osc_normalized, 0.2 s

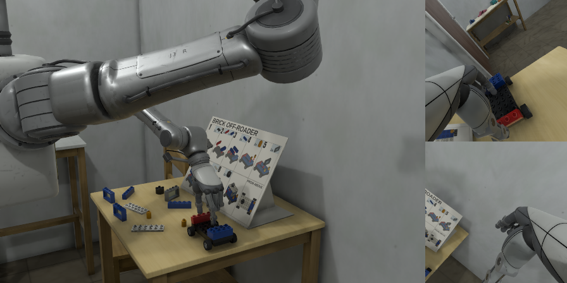R 596 -224 536, 0 0 -100, 100 0 0, 104, tips 9 -10 133, 25 112 135, 7 113 135, -11 113 131. L 545 -31 63, -1 -2 -100, 9 100 -2, 47, tips 11 -6 134, 17 -92 136, 6 -47 80, -11 -43 71. Base. Camera -83 -928 566, 57 78 -25, 81 -59 0

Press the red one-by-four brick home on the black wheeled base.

[-0.010, -0.001, 0.005, 0.000, 0.000, 0.000, -1.00, 0.000, 0.000, 0.000, 0.000, 0.000, 0.000, 0.000, 0.000, 0.000, 0.000, 0.000, 0.000, -0.008, 0.000, 0.028, 0.025, -0.005, -0.004, -0.01, 0.001, 0.009, -0.005, 0.000, -0.010, -0.004, 0.000, 0.000, 0.000, 0.000, 0.000, 0.000, 0.000, 0.000, 0.000]
